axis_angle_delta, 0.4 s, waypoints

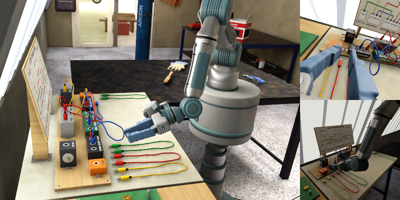R 546 440 120, 92 5 -40, 6 -100 0, 24. Base. Camera 630 1396 655, -15 -91 -38, -99 13 7

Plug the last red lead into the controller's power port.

position: 0.8 0.9 -7.3; rotation: -0.10 0.67 0.74 3.0
base: 0.0 0.0 0.0
